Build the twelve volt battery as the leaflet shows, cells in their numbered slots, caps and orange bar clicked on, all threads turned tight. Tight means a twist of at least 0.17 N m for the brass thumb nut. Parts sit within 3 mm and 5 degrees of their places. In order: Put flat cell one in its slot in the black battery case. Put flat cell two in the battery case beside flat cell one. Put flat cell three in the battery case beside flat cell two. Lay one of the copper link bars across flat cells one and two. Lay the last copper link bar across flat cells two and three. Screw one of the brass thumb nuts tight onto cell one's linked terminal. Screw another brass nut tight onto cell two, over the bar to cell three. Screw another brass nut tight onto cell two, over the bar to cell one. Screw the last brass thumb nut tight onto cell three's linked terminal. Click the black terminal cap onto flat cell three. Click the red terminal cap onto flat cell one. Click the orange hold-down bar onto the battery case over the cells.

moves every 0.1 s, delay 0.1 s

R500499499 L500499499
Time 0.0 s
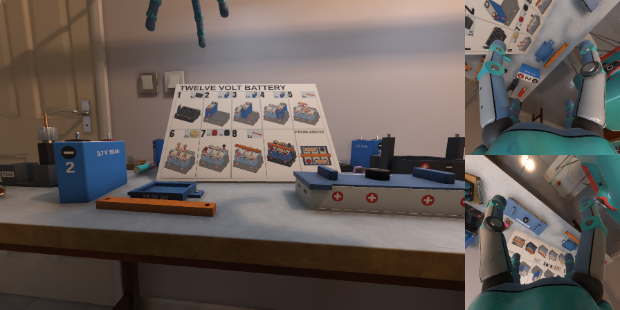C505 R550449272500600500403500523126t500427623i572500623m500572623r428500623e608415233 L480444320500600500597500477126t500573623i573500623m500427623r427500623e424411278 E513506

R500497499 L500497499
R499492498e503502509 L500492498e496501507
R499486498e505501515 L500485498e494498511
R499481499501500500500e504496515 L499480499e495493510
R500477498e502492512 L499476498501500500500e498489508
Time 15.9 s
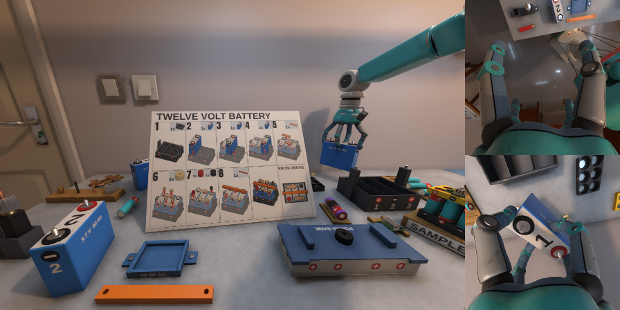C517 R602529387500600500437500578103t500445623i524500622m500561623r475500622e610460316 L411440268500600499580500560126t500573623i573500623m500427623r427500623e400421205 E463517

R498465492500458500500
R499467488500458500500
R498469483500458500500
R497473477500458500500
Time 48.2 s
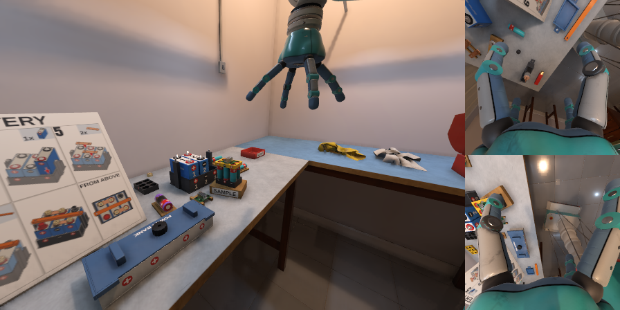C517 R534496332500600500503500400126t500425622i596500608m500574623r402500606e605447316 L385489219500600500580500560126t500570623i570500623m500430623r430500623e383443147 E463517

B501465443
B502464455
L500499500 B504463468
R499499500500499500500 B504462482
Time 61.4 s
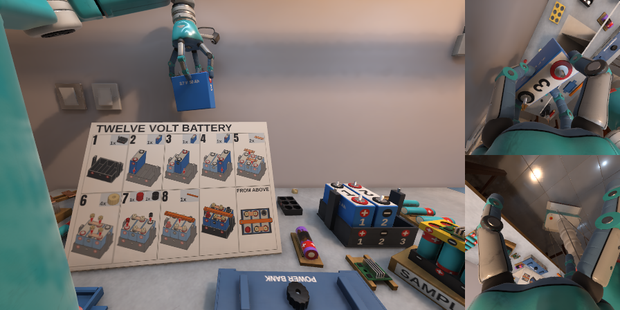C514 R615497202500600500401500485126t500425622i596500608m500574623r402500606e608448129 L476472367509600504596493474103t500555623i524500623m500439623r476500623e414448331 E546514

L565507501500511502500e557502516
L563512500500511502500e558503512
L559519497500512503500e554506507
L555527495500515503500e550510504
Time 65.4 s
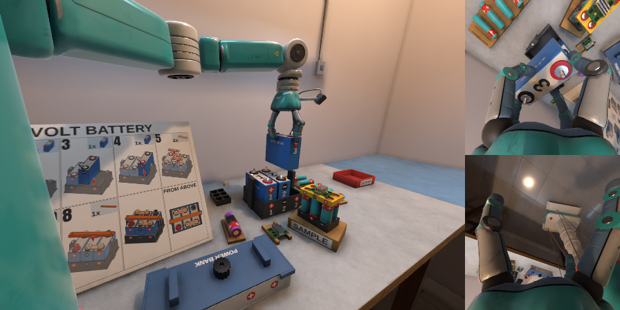C514 R615498202500600500401500485126t500425622i596500608m500574623r402500606e607448129 L540514362500600500540500408103t500555623i524500623m500439623r476500623e472466339 E546514

L504527500
R499499499 L500530499
L498525498
L497517498
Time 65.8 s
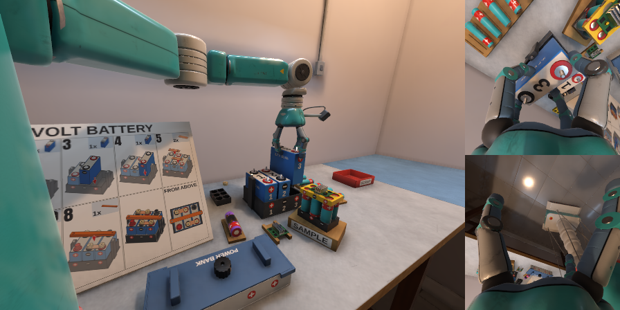C514 R615497202500600500401500485126t500425622i596500608m500574623r402500606e607448129 L544527362500600500540500408103t500555623i524500623m500439623r476500623e474472338 E546514

R500499500 L498512499
R500499500 L499509499
L500503499
hold
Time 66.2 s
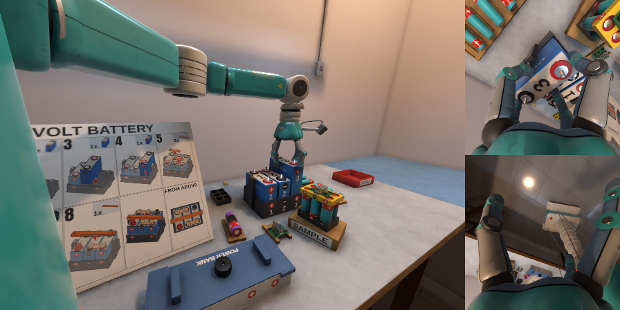C514 R615497202500600500401500485126t500425622i596500608m500574623r402500606e607448129 L544534362500600501540500408103t500555623i524500623m500439623r476500623e474476339 E546514

hold
hold
hold
hold
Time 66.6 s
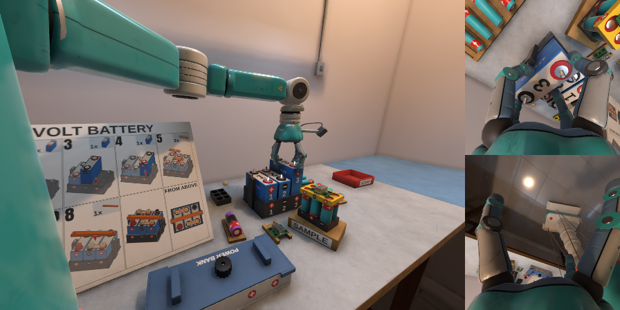C514 R615497202500600500401500485126t500425622i596500608m500574623r402500606e607448129 L544536362500600500540500408103t500555623i524500623m500439623r476500623e475477339 E546514

L499494499
L499493498
L499494498
hold
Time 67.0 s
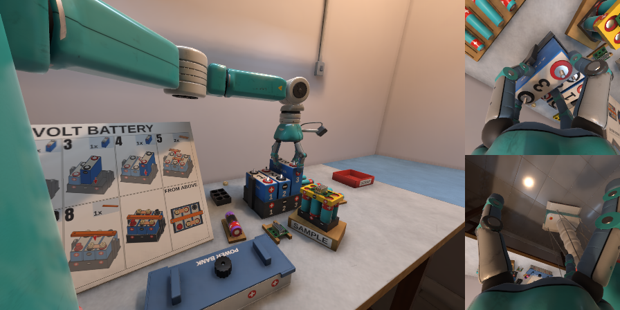C514 R615497202500600500401500485126t500425622i596500608m500574623r402500606e607448129 L544535362500600500540500408103t500555623i524500623m500439623r476500623e474476339 E546514

hold
Li480499489m500564479r521499489
L499495499i523500503r477500503
hold
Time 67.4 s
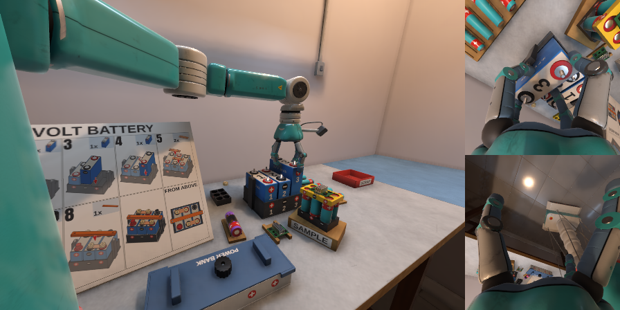C514 R615497202500600500401500485126t500425622i596500608m500574623r402500606e607448129 L544535362500600501540500408103t500555623i524500623m500439623r476500623e474476339 E546514

Li523500502r477500502
Lt500451485i524500499r476500499
Li524500497r476500497
Li524500495r476500495
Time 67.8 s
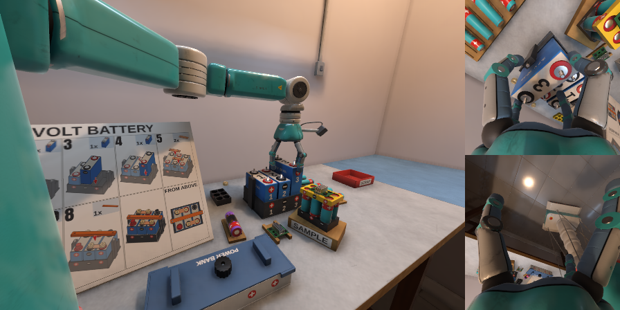C514 R615497202500600500401500485126t500425622i596500608m500574623r402500606e607448129 L544535362500600500540500408103t500555623i549500626m500439623r451500626e474476339 E546514

Li523500492r477500492
Li523500490r477500490
Li519500490r481500490
Li514500492r486500492
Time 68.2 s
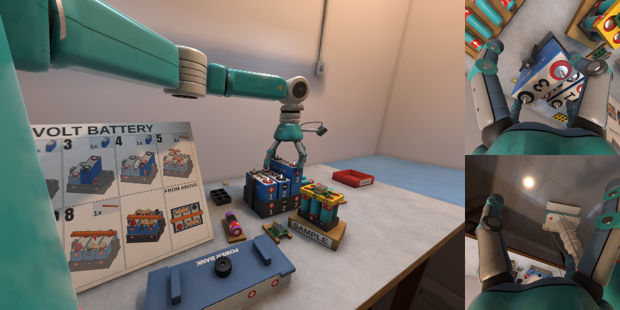C514 R615497202500600500401500485126t500425622i596500608m500574623r402500606e607448129 L544535362500600500540500408103t500555623i578500619m500439623r422500619e474476339 E546514

hold
Li505500497r495500497
Li507500495r493500495
Lr494500495
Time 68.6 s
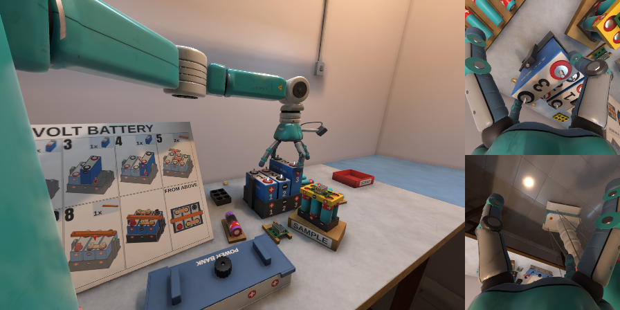C514 R615497202500600500401500485126t500425622i596500608m500574623r402500606e607448129 L544535362500600500540500408103t500555623i592500611m500439623r408500611e474476339 E546514

hold
hold
Li501500499
hold
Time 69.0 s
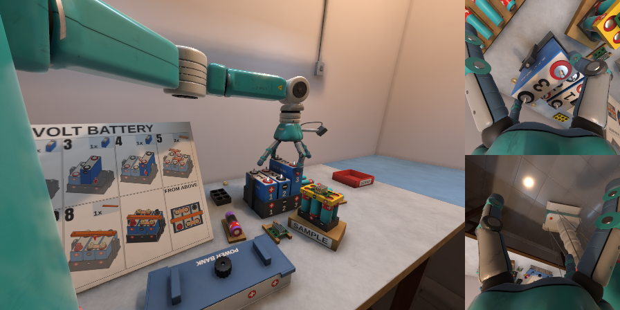C514 R615497202500600500401500485126t500425622i596500608m500574623r402500606e607448129 L544535362500600500540500408103t500555623i597500607m500439623r403500607e474476339 E546514

hold
hold
hold
L499501499
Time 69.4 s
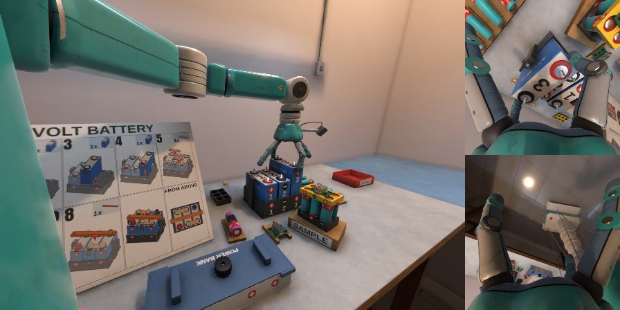C514 R615497202500600500401500485126t500425622i596500608m500574623r402500606e607448129 L544535362500600500540500408103t500555623i598500606m500439623r403500607e474476339 E546514

L499508499
L499514499
L499515499
L499512499
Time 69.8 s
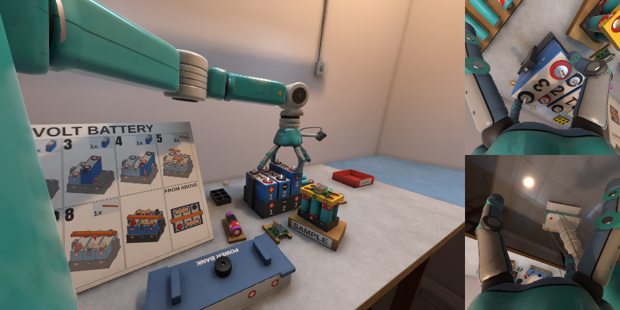C514 R615497202500600500401500485126t500425622i596500608m500574623r402500606e607448129 L544540362500600500540500408103t500555623i598500606m500439623r403500607e475479339 E546514

L499506499
L499500499
hold
hold
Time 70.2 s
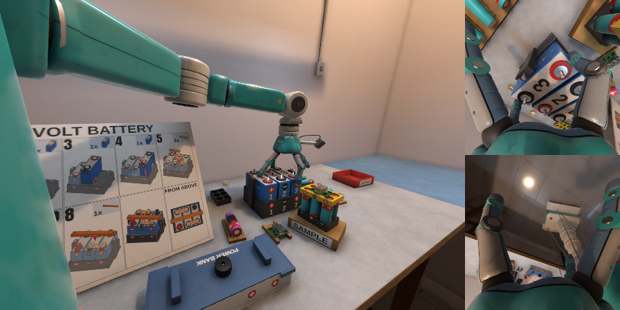C514 R615497202500600500401500485126t500425622i596500608m500574623r402500606e607448130 L544544362501600500540500408103t500555623i598500606m500439623r403500607e475481338 E546514

Lt500469496m500544496
Lt500498502m500498502
Lt500504503m500501503
L499499499t500502503
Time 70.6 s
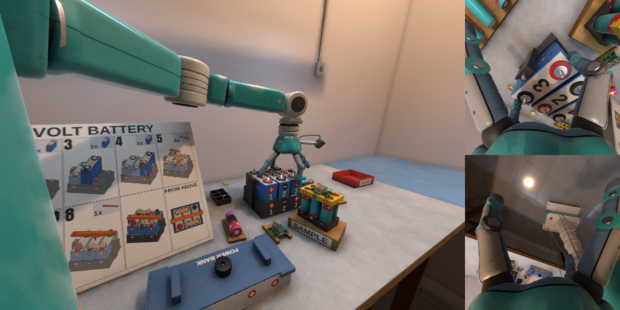C514 R615498202500600500401500485126t500425622i596500608m500574623r402500606e608448130 L544544362501600500540500408105t500555623i598500606m500437624r403500607e475481338 E546514

Lt500505501m500501502
L500502499t500511498m500497501
Lt500515496m500493499
Lt500516495m500487495r498500498
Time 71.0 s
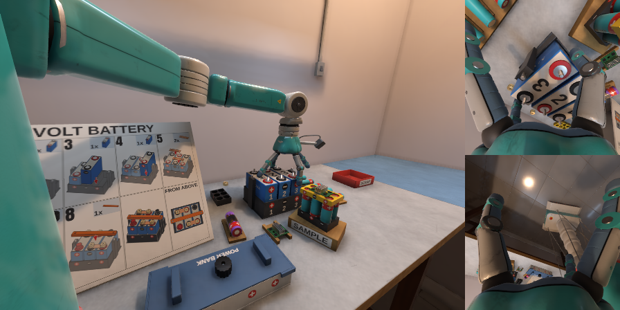C514 R615497202500600500401500485126t500425622i596500608m500574623r402500606e608448130 L544545362500600501540500408115t500562625i598500606m500434626r403500607e475481338 E546514

Lm500490496r497500498
Lm500496498r496500496
Lr496500497
Lr501500500
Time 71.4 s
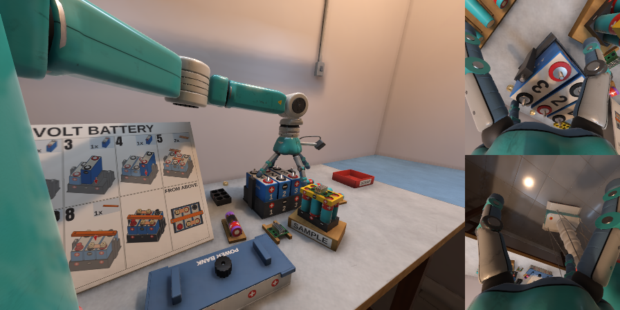C514 R615497202500600500401500485126t500425622i596500608m500574623r402500606e608448130 L544545362500600500540500408126t500577621i598500606m500424622r401500605e475481338 E546514

Lm500501500r501500501
Lr501500501
L500499500
L500500501
